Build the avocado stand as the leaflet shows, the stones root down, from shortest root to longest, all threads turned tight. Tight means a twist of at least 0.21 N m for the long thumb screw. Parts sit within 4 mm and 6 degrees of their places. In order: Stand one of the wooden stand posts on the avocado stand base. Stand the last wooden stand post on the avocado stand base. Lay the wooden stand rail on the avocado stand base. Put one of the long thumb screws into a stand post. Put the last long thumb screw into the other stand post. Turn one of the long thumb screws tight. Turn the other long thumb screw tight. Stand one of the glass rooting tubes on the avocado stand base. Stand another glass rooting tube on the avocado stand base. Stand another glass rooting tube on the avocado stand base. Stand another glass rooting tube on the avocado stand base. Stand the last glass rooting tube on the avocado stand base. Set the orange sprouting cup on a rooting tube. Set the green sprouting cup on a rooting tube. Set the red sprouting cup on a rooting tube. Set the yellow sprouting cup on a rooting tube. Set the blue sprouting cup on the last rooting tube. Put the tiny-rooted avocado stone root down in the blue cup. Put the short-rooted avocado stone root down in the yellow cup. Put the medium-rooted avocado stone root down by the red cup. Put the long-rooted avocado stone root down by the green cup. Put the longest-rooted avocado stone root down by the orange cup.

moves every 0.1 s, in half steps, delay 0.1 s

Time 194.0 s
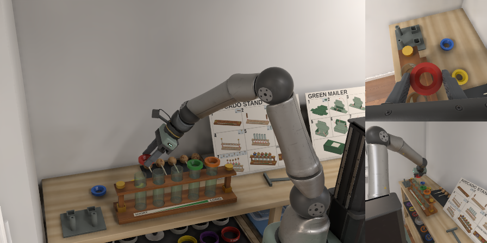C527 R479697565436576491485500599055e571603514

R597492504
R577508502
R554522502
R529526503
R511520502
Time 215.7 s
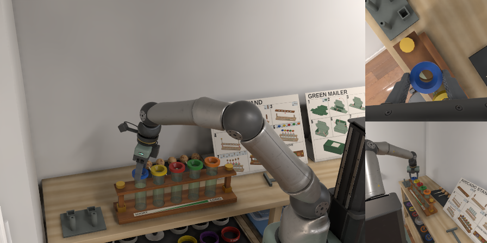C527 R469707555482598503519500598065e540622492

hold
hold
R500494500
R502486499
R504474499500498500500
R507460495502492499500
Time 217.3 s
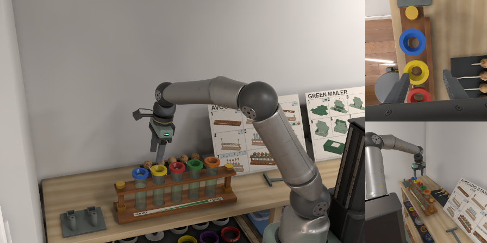C527 R484695568486599498460496592054e551612504

R532514559503464497497
R530516559503464497500
R530518561504466499496
R529520564504466499500
R528520562503464497497
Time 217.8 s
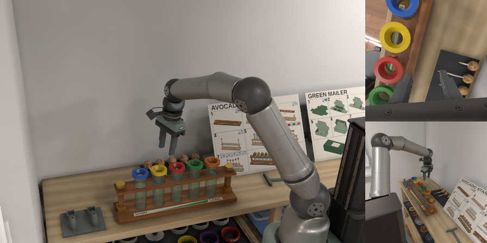C527 R493700585489599497431495573047e548614516

R527522563503464497500
R527524565504464499500
R525524565504464499500
R525526563503464497500
R522526562503466497500
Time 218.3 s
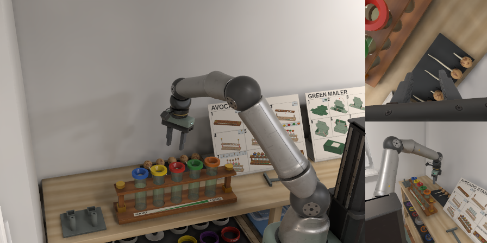C527 R499706601492600497412495548044e545618526

R522530562503466497500
R522530562504464499500
R520532561504464499500
R517534560503464497500
R514536559503464497500
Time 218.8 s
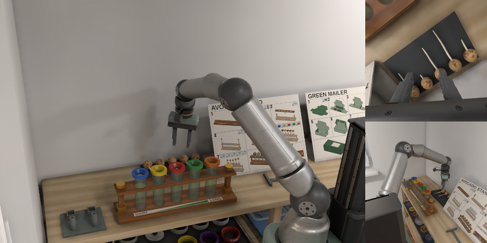C527 R506715620497600497401497511044e541627543

R514536557504466499500
R511538554504464499500
R505540549503464497500
R502542542503468497500
R501542534502472499500
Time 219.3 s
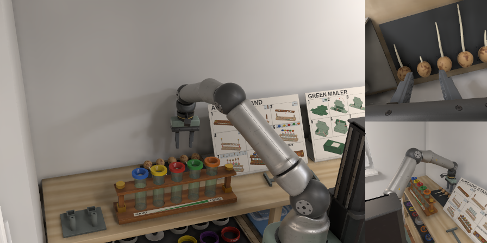C527 R508725633499600499402499481044e540634554

R500536523502478499500
R498526513502488499500
R498514505
R501506502
R500502500500500500500
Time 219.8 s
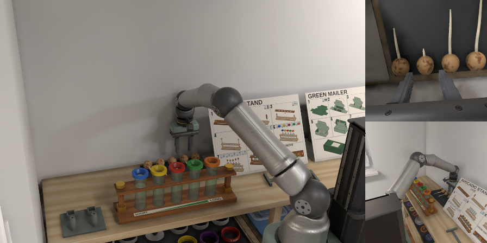C527 R508732638500600500405500467044e539640559

R499500498
hold
R502504499
R502514499e492506496
R499524498500498500500
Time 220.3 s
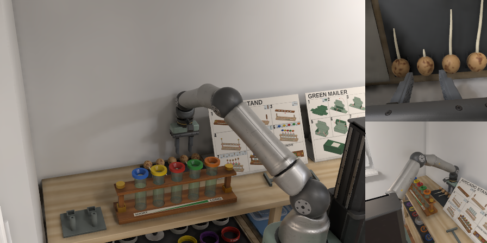C527 R508734638500600500406500467044e538641559

R499532498
R502534499
R500530500
R500522500
R500514500
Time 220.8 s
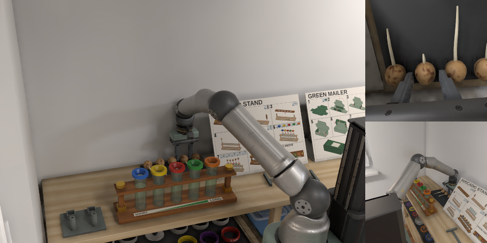C527 R508741637500600500406500466044e537643560

hold
hold
R500500500500500500496
hold
R500500500500500500496
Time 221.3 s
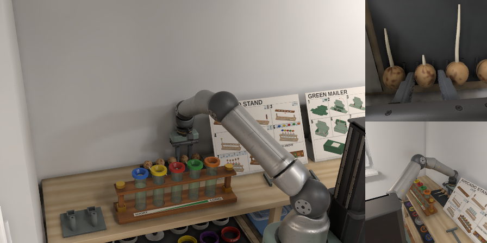C527 R508743637500600500406500466040e536644561

hold
R500500500500500500496
hold
R500498500
R500486500503502501500
R500470500506504500496
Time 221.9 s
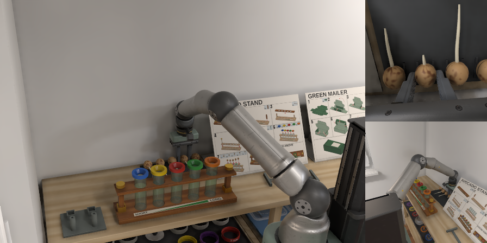C527 R508742637500600500406500467035e537643560

R499450496516506498500
R494432494524508496500
R490422484528512496500
R488424477530514496500
R483426466533514497500
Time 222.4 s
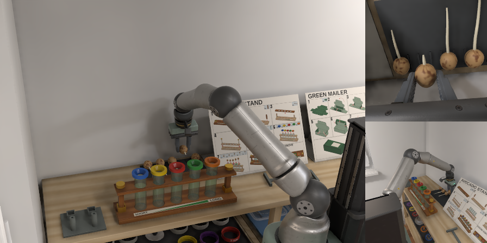C527 R506726635503598520403507475035e536632543

R479432459533514497500
R476438451532514495500
R472442444532514495500
R468446439533514497500e476510385
R469452437533514497500
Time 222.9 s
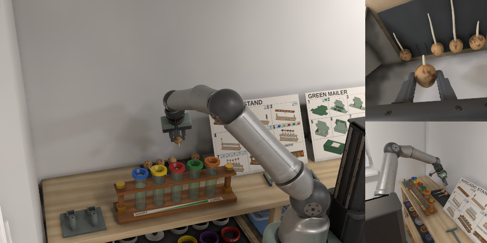C527 R500707622510587548402516492035e532627514

R467458431532514495500
R466460429532514495500
R466464427532514495500
R465466425533516497500
R465470425533514497500
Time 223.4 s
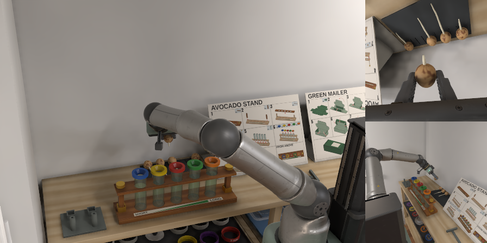C527 R491696602521568570402519511035e526640483

R465474425532514495500
R467476425532514495500
R467480425533514497500
R467482425533514497500
R466486427532514495500
